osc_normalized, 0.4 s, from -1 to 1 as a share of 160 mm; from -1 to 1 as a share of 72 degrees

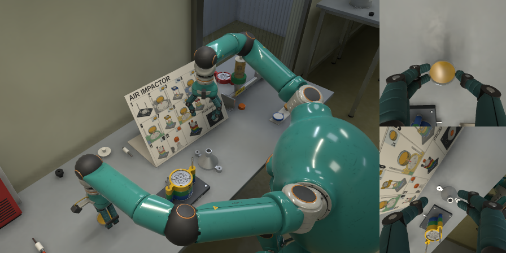R 438 -100 192, -1 0 -100, -98 -17 1, 57, tips 0 -38 145, 12 37 147, -12 37 147. L 642 326 68, 1 0 -100, 87 -50 1, 48, tips 0 33 145, 12 -32 147, -12 -32 147. Base. Camera 225 775 957, 21 -70 -68, -96 -29 0

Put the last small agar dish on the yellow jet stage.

[0.000, 0.000, 0.000, 0.000, 0.000, 0.000, 0.08, 0.000, 0.000, 0.000, 0.000, 0.000, 0.000, 0.000, 0.000, 0.000, 0.000, 0.000, 0.000, 0.000, 0.000, 0.000, 0.48, 0.000, 0.000, 0.000, 0.000, 0.000, 0.000, 0.000, 0.000, 0.000, -0.012, -0.202, 0.058]
